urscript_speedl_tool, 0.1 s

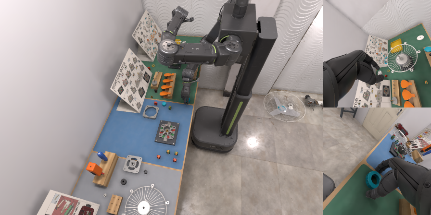R 93 1112 834, 0 100 0, -24 0 -97, 62, tips 13 2 104, 20 77 105, 5 77 105, -9 34 56, -18 33 50. L 19 700 1072, -9 100 0, 32 3 -95, 8, tips 12 -25 104, 13 -55 105, 5 -37 62, -9 -34 55, -18 -33 50. Base. Camera 1127, -8 82 57, 100 9 0

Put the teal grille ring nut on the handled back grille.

speedl(in_tool([0.000, 0.000, 0.000, 0.00, 0.00, 0.00]), a=5) # right
rq_move(76) # right
set_thumb([0.000, 0.025, 0.000]) # right
set_index([0.000, -0.020, 0.000]) # right
set_middle([0.000, -0.025, 0.000]) # right
set_ring([0.000, 0.000, 0.000]) # right
set_little([0.000, 0.000, 0.000]) # right
speedl(in_tool([0.000, 0.000, 0.000, 0.00, 0.00, 0.00]), a=5) # left
rq_move(229) # left
set_thumb([0.000, 0.000, 0.000]) # left
set_index([0.000, 0.000, 0.000]) # left
set_middle([0.000, 0.000, 0.000]) # left
set_ring([0.000, 0.000, 0.000]) # left
set_little([0.000, 0.000, 0.000]) # left
set_base([0.000, 0.000, 0.00])
